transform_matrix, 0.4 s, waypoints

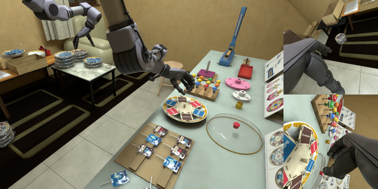R 351 -508 130, -40 -71 -59, 87 -49 0, 33, tips 15 23 125, 23 70 126, 5 71 125, -13 71 122, -33 71 110. L 567 236 210, 8 -2 -100, 49 -87 6, 96, tips 15 12 123, 26 -105 124, 5 -106 125, -16 -106 122, -40 -102 103. Base. Camera -425 -533 572, 80 27 -54, 34 -94 3
right matrix: 0.285 0.872 -0.397 0.351 0.511 -0.489 -0.707 -0.508 -0.811 -0.001 -0.585 0.130; gripper: 0.033; thumb: 0.015 0.023 0.125; index: 0.023 0.070 0.126; middle: 0.005 0.071 0.125; ring: -0.013 0.071 0.122; little: -0.033 0.071 0.110
left matrix: 0.871 0.485 0.078 0.567 0.488 -0.872 -0.023 0.236 0.057 0.058 -0.997 0.210; gripper: 0.096; thumb: 0.015 0.012 0.123; index: 0.026 -0.105 0.124; middle: 0.005 -0.106 0.125; ring: -0.016 -0.106 0.122; little: -0.040 -0.102 0.103
base: 0.000 0.000 0.000

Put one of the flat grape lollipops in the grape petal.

right matrix: 0.286 0.873 -0.396 0.351 0.513 -0.488 -0.706 -0.509 -0.809 -0.001 -0.587 0.130; gripper: 0.032; little: -0.033 0.071 0.109
left matrix: 0.871 0.486 0.078 0.568 0.488 -0.872 -0.021 0.236 0.058 0.057 -0.997 0.210
base: -0.086 -0.081 0.179
